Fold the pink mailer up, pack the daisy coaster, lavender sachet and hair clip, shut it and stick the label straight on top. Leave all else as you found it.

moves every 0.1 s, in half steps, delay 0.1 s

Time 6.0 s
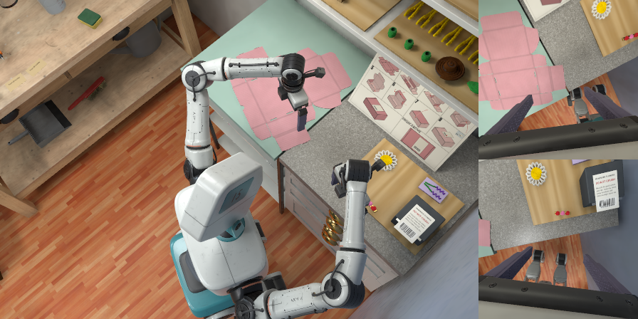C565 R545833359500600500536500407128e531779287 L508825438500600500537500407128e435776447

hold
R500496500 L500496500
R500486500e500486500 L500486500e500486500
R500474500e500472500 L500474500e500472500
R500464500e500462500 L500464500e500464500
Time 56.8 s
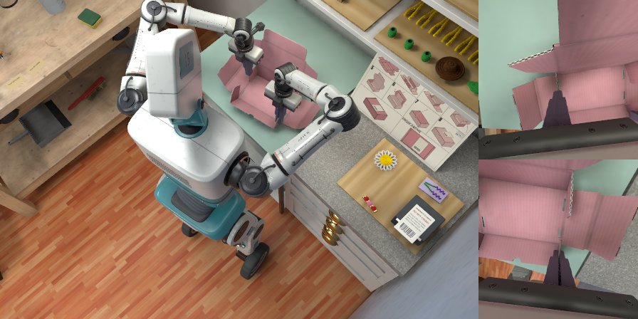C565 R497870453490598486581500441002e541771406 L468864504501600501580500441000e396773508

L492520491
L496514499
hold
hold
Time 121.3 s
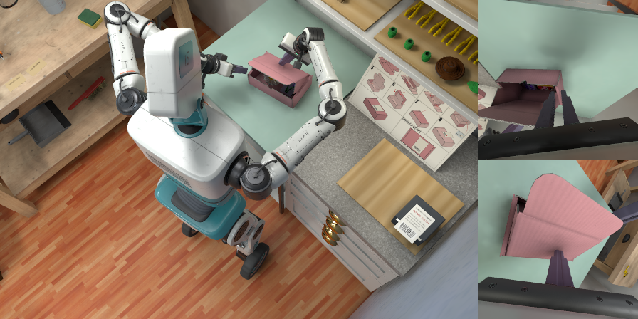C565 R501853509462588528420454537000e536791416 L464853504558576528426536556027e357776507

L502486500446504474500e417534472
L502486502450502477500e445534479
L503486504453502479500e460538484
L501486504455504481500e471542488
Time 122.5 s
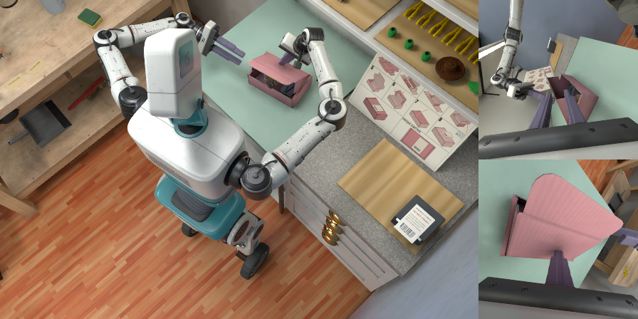C565 R501853509462588528420454537000e536791416 L464840507583520447460587471030e348804504

L522488487454510485500
L523494485469508490500
L513498491485504495500
hold
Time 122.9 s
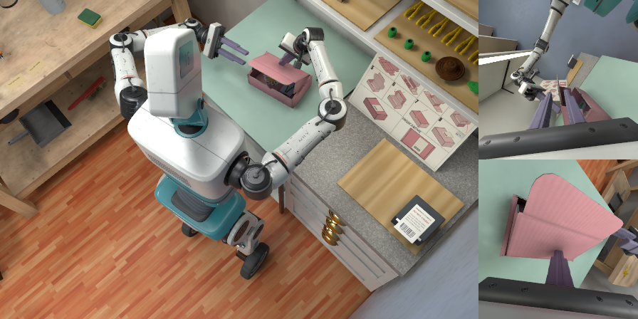C565 R501853509462588528420453537000e536791416 L468838505580500440464580452030e356811506

hold
hold
L516500489500498502500
L531498479498498502496
L536494476496498503500
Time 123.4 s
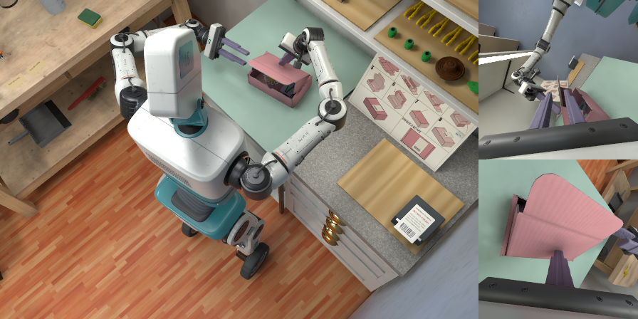C565 R501853509462588528420454537000e536791416 L470838503581500441464580452030e357811506

L534494479496498503470
L520498488
L505500497
hold
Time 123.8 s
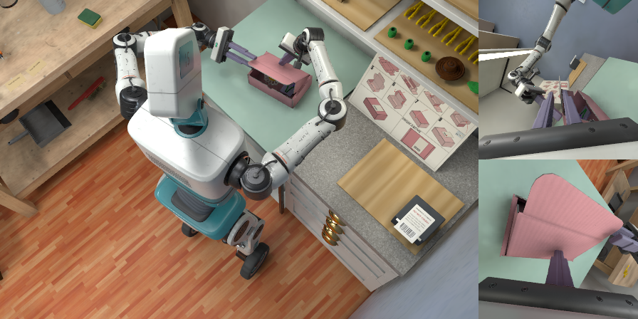C565 R501852509462588528420453537000e536791416 L476837499581500441463578450003e358811506

L500500500504500497500
L500506498523500483500
L497514495543500469500
L497518495552500463500
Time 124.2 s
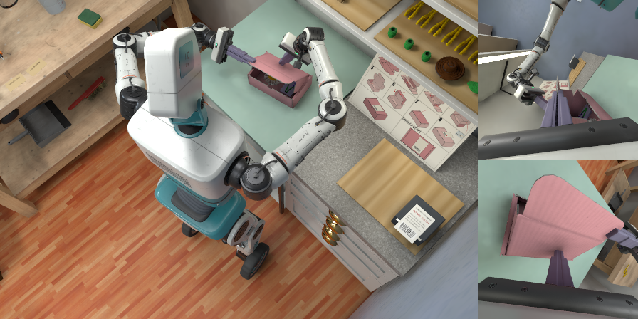C565 R501852509462588528420454537000e536791416 L475838499581500441470587460002e358813505

L497518496553500461500e499516494
L500518500553500461500
L502518500553500461500
L502518502555498460500
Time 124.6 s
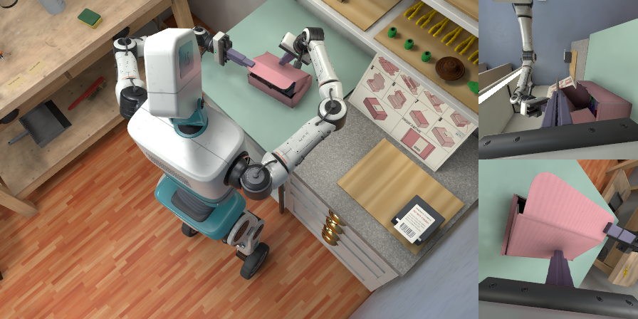C565 R501852509462588528420454537000e536791416 L475842498581500441498600497002e358817504

L503518504555498460500
L506518507554498463500
L508516509554498463500
L508516511554498463500
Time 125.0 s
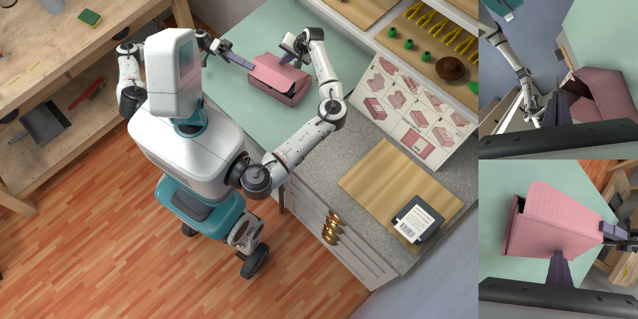C565 R501852509462588528420454537000e536791416 L475846499581500441527589536002e360823502

L508514509547498468500e510512498
L503504504509498494500
L499492496470498522500
L497486495454498534500
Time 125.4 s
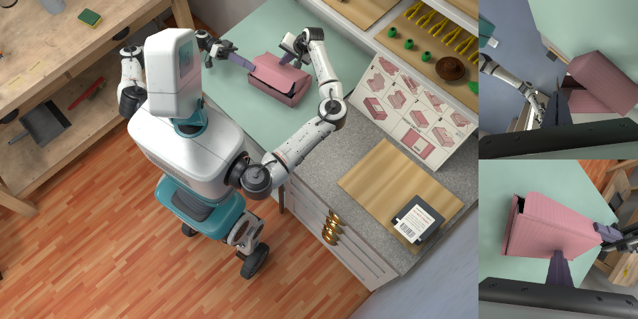C565 R501852509462588528420454537000e536791416 L476848500581500441538577551002e360823502

L497484495450500537500
L497484496448500537500
L497484496452500534520
L500490498470500522500
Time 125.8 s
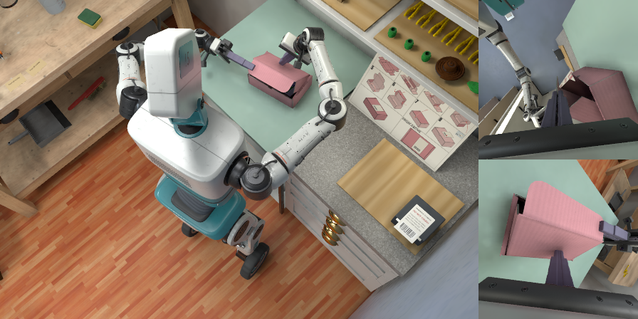C565 R501852509462588528420454537000e536791416 L475844498581500441513598518002e358819504

hold
hold
hold
hold
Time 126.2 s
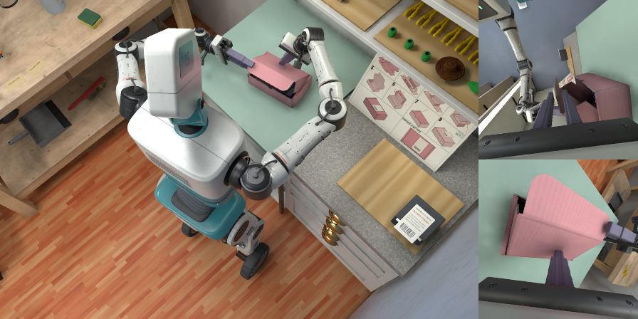C565 R501852509462588528420453537000e536791416 L475843498581500441507599509022e358819504

L496500501
L482500512
L468500523
L463502528
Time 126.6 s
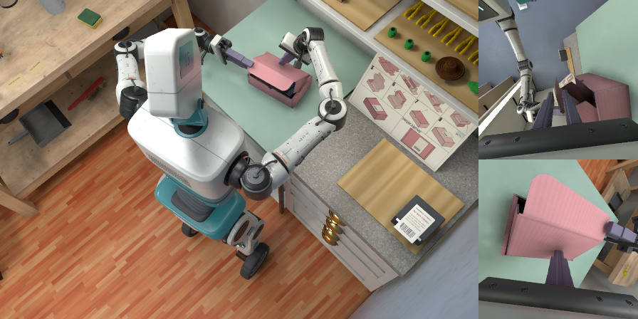C565 R501852509462588528420453537000e536791416 L472843500581500441507599509022e356818503

R498504500 L461502520503500504489
L461498490513500522500
L466494454523500542478
L490496433529498553500e453414497
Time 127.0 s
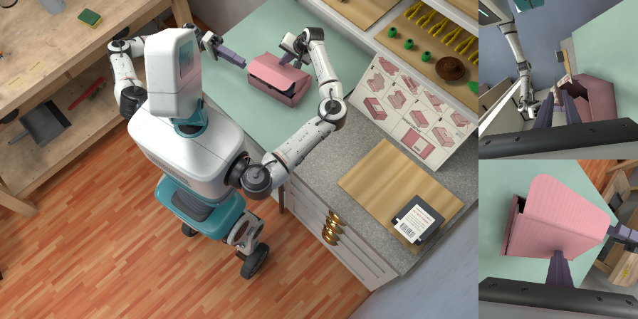C565 R501852509462588528420454537000e536791416 L464843500580514442495599516022e346809502

L518500427532498557500
L541502432534498556500
L555504438534498556500
L560506445534496556500
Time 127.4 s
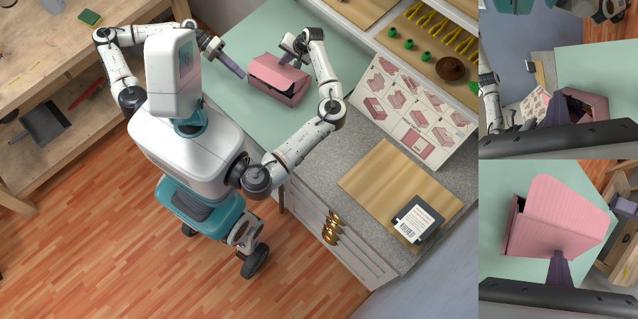C565 R501852509462588528420454537000e536791416 L469843484565559452456581539000e354792508

L559506457534494554500
L548510484530494545500
L537516509521494534500
L521510512512496518500
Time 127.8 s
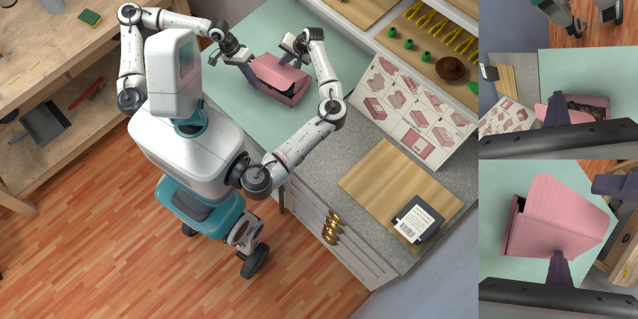C565 R501852509462588528420453537000e536791416 L480845477539588472430548553000e384776511

hold
hold
L500500500
hold
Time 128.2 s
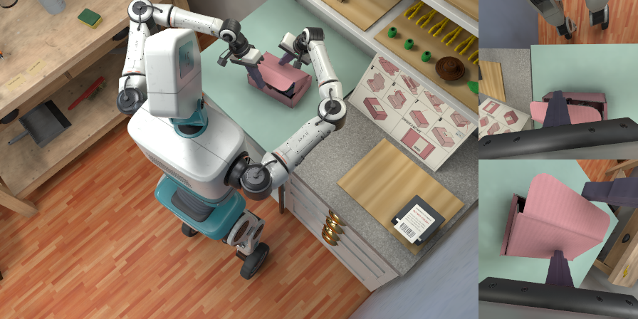C565 R501852509462588528420454537000e536791416 L482846479534591475427542554000e386775510

L502500508500502500500
L505500515
L505512513
L507526513500500500500
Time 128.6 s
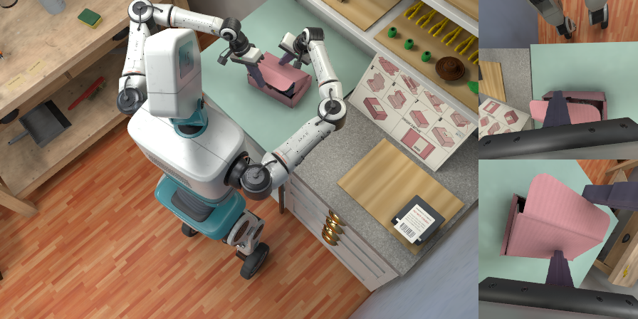C565 R501852509462588528420453537000e536791416 L483846480534591475427542554000e386776511

L507532513
L509532514
L512530518
L514528520
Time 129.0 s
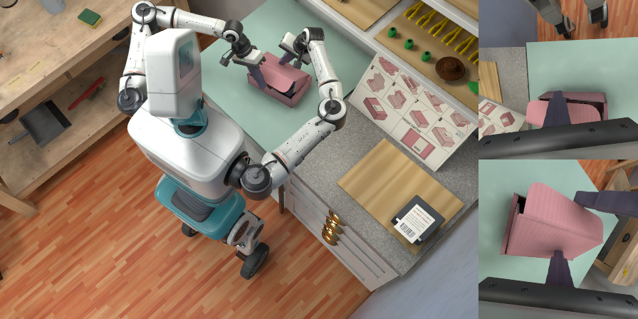C565 R501852509462588528420453537000e536791416 L484853482534591474428542554000e388780511

L515526522
L517524523
L520522527
L518518527
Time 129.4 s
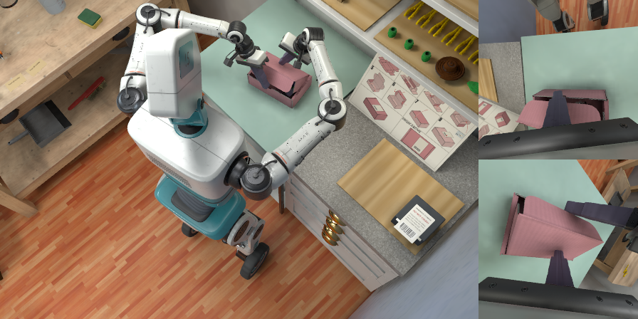C565 R501852509462588528420453537000e536791416 L487858486534591474427542554000e391783511

L512510518e510498498
Le506494499
hold
hold
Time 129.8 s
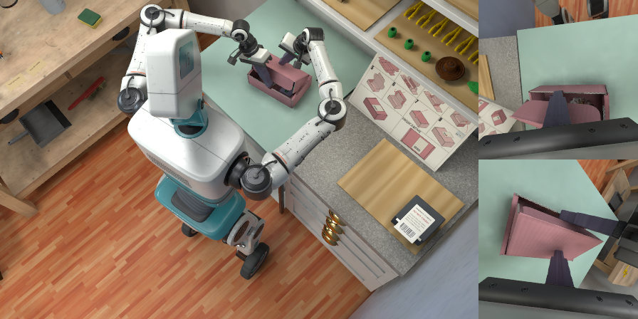C565 R501852509462588528420453537000e536791416 L489860489534591474428542554000e393783511

hold
R497510495 L498502498500500500500
R494516491 L497504496
R492522489 L495506497
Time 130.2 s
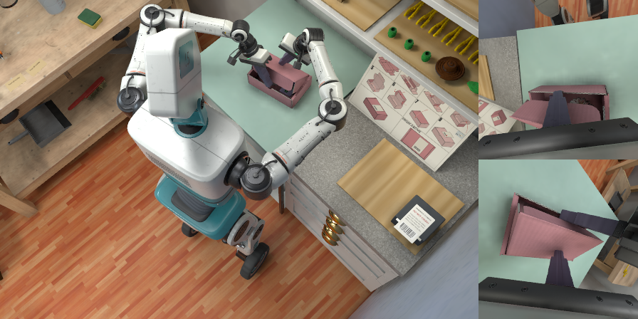C565 R501853509462588529420453537000e537791415 L488860488534591474428542554000e392784511

R492524489 L495504497
R492526489 L495504497
R494530489 L495502497
R494530493 L489494494500502500500
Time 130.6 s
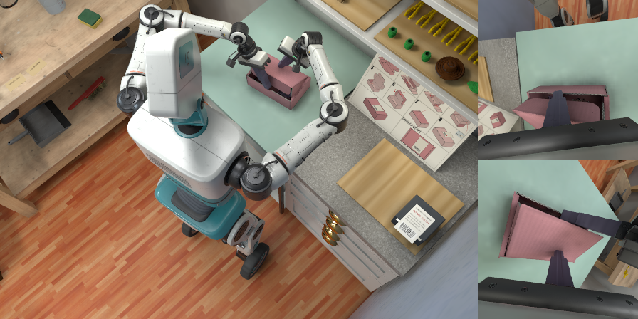C565 R500856507462588529420453537000e538793414 L487862487533591474427542554000e392784511

R497532495 L485486495
R497532496 L481484496
R499530496 L480484494
R500524498 L478484490
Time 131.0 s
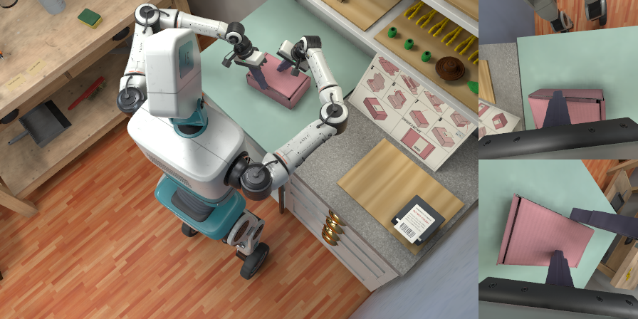C565 R499861507462588528420453537000e538795414 L483859485534591474428542555000e387782511

R500520500 L480486490500500500500
R502518500 L489492494
hold
hold
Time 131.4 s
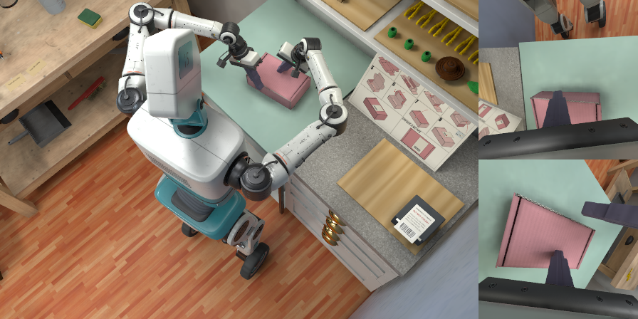C565 R499862507461588528420453537000e538796414 L480856484534591475428542555000e384781512

hold
hold
L500502502
L501502504
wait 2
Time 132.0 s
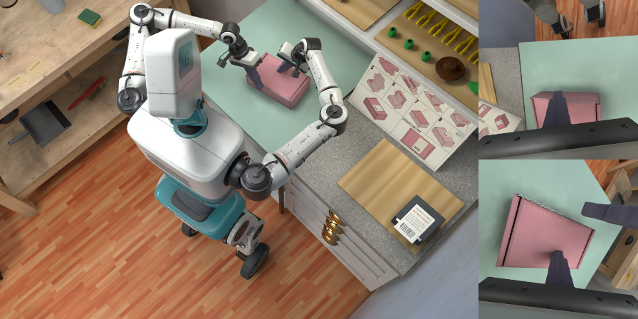C565 R499862507461588528420453537000e538796414 L480857484534591474428542555000e384781512

hold
R507478484493504493524 L503500516508518490510
R516442466487508488540 L504496530517538482518
R530426439489510488540 L503494534518544480500
R545440409489510488540 L502494532518544480526
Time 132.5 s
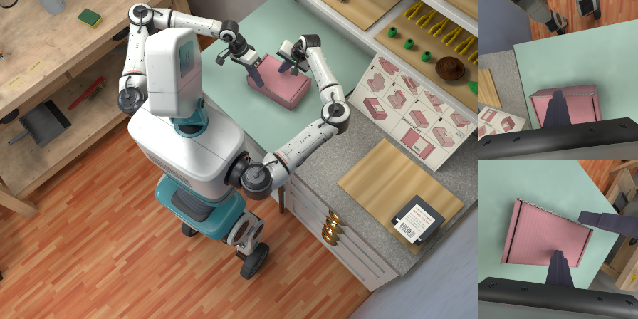C565 R501854501467591524419460542000e541787409 L481856489537590475444543571004e382783512

R554458395488508490540e545452419 L502494532518544478500
R557470390488506492540 L502496532518544478509
R559478390491506494540 L503496534518544480500
R563486387491506496540 L502496532518544480509
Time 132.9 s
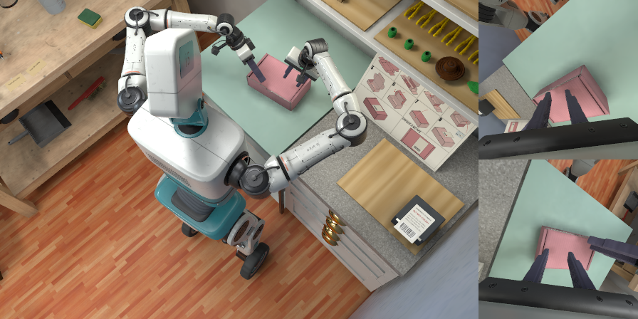C565 R513845478476595520419469550065e551779389 L481855496543587473478538590035e378788512

R563490387491506496523 L502494530518544480500
R561492390493504495505 L502494532520544478509
R563496391493504495500 L501496533520544478500
R565498391493504495500 L500496531518544480509
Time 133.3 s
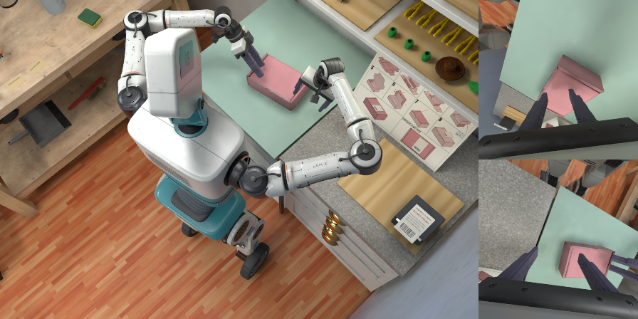C565 R527843453480597516421475555100e555780366 L482854503547583470516525596053e376792512

R565500389493504495500e495508397 L502496532518544480500
R565500391493504495500 L502498530518544480508e508510500
R565500391493504497500 L502506528518544480500
R567500390493504497500 L501518526517540482500
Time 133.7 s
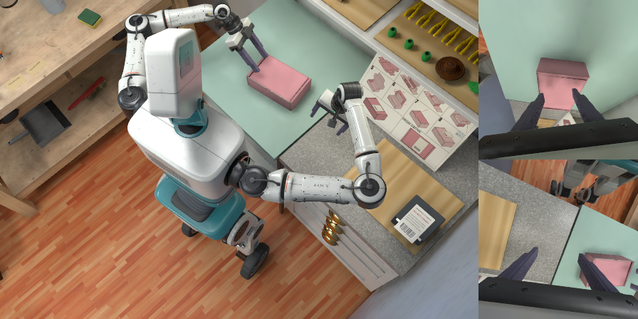C565 R541843429484598513422480559100e553783342 L482853510549580465550507586070e378796512

R567502390493504495500 L501532516510524490500
R566500393495504495500 L499540506
R567500390495504495500 L498536502
R567500390495504495500 L500528500
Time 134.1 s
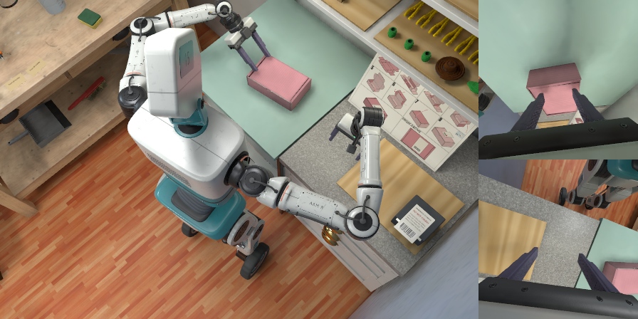C565 R555843405487599510423484562100e545790324 L482860513549579462563499578070e379800512

R568500392493506495500 L500526500
R570500392493506495500 L498534498
R570500394495504495500e465524460 L498536498
R570500394495504495500e471522467 L498536498499500504500
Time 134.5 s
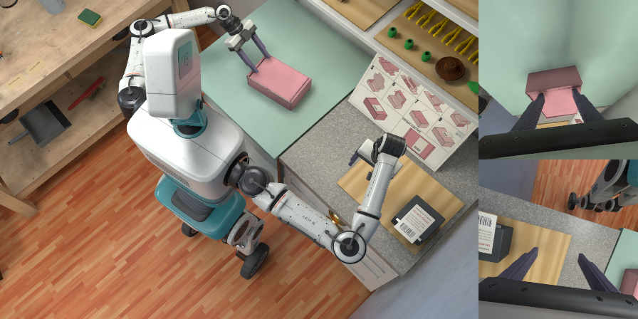C565 R569843380491599508426488566100e536795312 L482861513551578463562497578070e379801512

R570498394493506495500e477516476
R568498394493506495500e482514483
R568498394493508495500e482506483
R567502397493508493500e487494486
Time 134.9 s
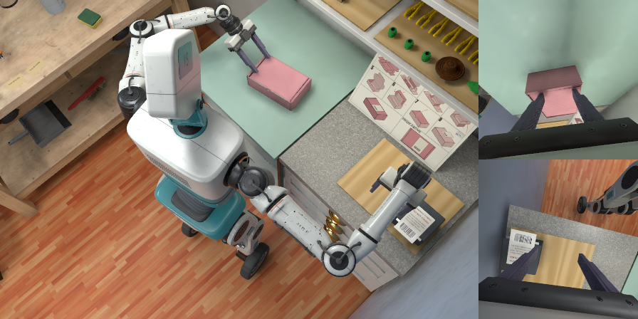C565 R584842356494600505428492569100e532797308 L482861513551577463562496578070e379802512

R556516415492510491500
R541528441492510491500
R525522470
R511508492
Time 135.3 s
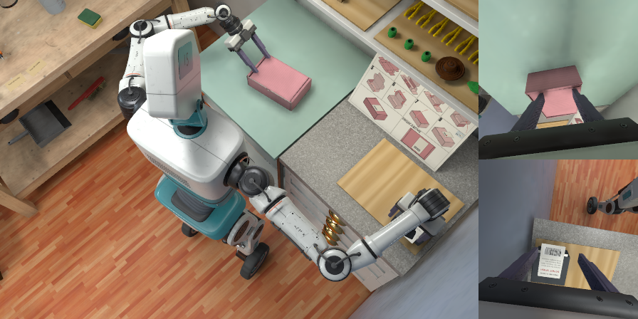C565 R594846339499600501433499574100e530797306 L482861513551577463562496578070e379802512

hold
hold
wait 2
R503502505
hold
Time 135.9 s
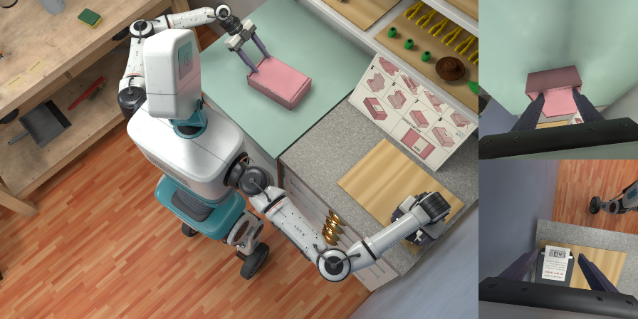C565 R594846338500600500433500574100e529797305 L482861513551577463562496578070e379802512

R503500505
hold
hold
hold
R505530505500502500490
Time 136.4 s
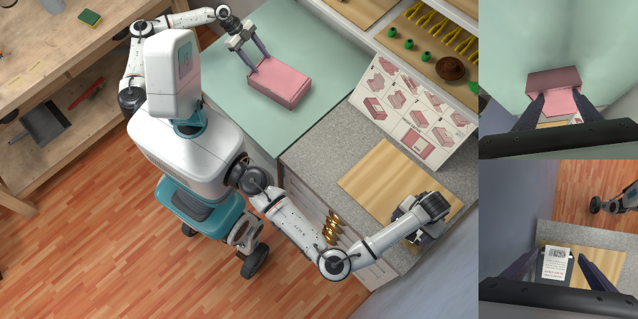C565 R594846339500600500433500574100e530796306 L482861513551577463562496578070e379802512

R505556505500502500488
R503554504
R503540505
R503532504
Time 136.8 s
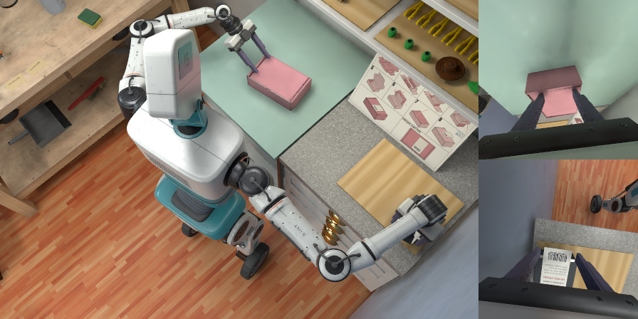C565 R595856339500600500434500575088e529796305 L482861513551577463562496578070e379802512

R503528504
R501528504e500506500
R501524504e500506500
R503514504e500504500
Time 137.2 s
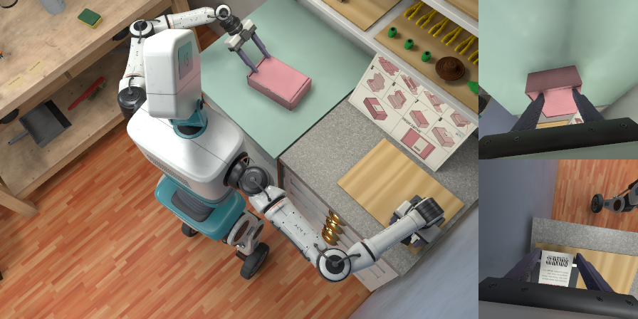C565 R595862339500600500434500575088e528797305 L482861513551577463562496578070e379802512

hold
hold
R502500502498500500460
R502502502498500500460
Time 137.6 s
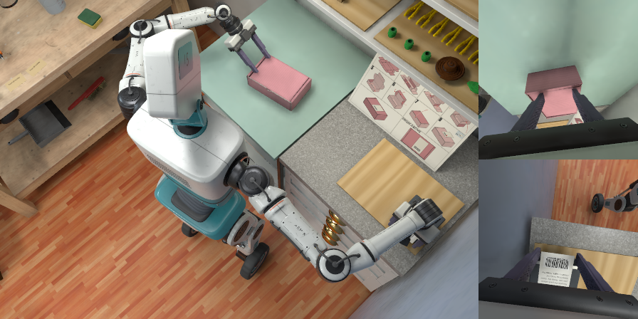C565 R595863339500600500434500575088e528797305 L482861513551577463562496578070e379802512

R503502504500500500460
hold
hold
R501500504500500500460
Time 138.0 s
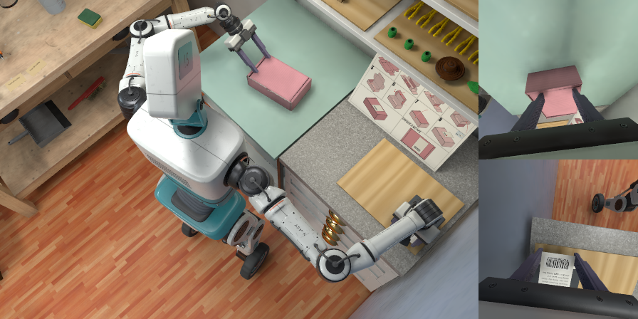C565 R595863339500600501434500575065e528797305 L482861513551577463562496578070e379802512

R498500502498500500490
R500500502498500500490
R503502504500500502490
R503498504500500502490
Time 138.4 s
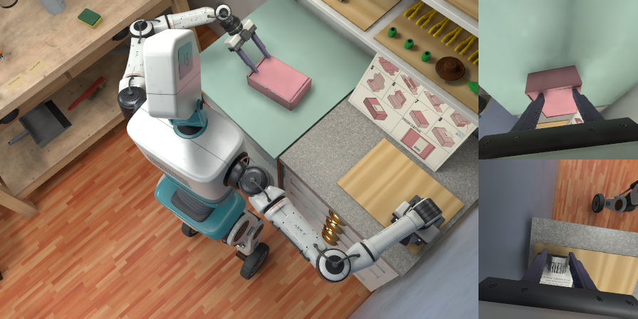C565 R595863339500600500434500575042e528797305 L482861513551577463562496578070e379802512

R503494504500500500490
R503496504500500500490
R502498502498500500490
R503498504498500500490
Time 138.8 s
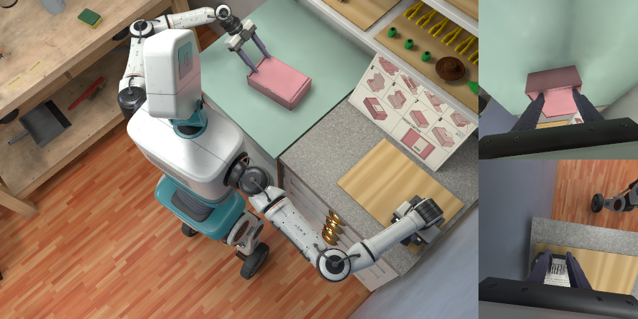C565 R595862339500600500434500575034e529797305 L482861513551577463562496578070e379802512

R501498504500500500490
R501498504500500500493
R502498502
R503494504
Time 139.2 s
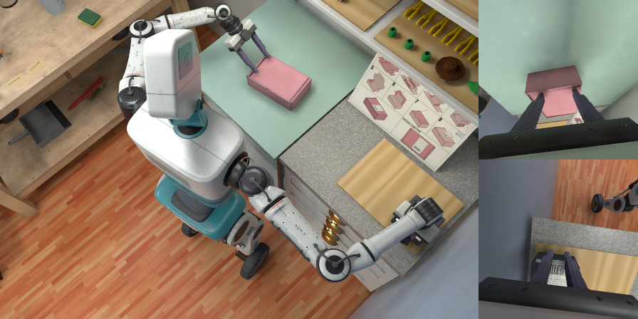C565 R595861339500600500434500575025e528797305 L482861513551577463562496578070e379802512

R503490504
R503490504
R503490504
R505484505
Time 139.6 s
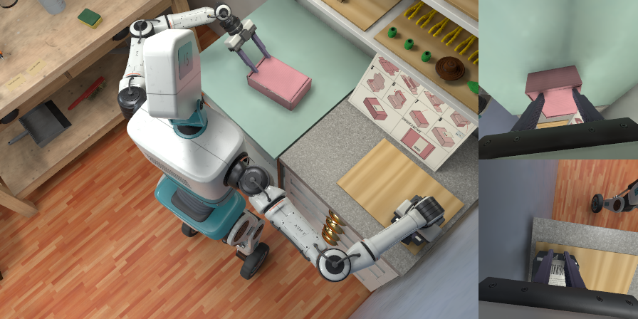C565 R595859339500600500434500575025e529797305 L482861513551577463562496578070e379802512

R505476505
R505472505
R507470507
R508466509
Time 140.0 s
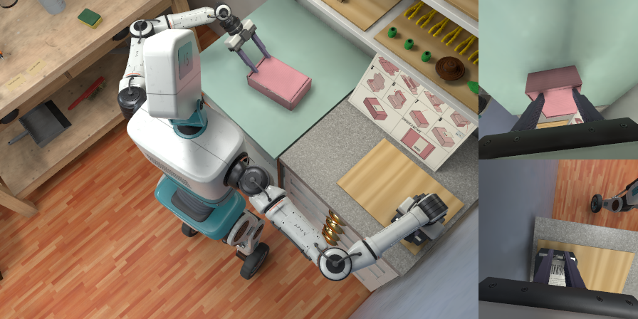C565 R596852340500600500434500575025e530796306 L482861513551577463562496578070e379802512

R508466511
R508480509
hold
hold
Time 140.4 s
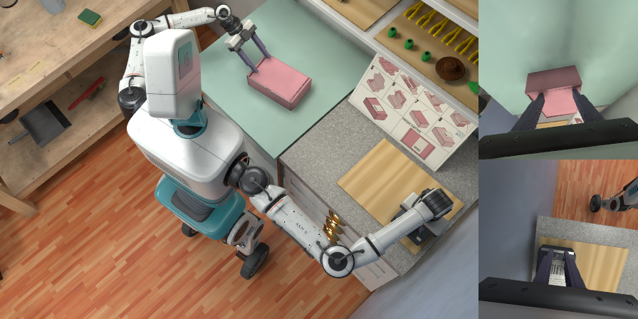C565 R597847341500600500434500575025e532795307 L482861513551577463562496578070e379802512

hold
hold
R474494542498498502500
R445488583496496503500e506506507
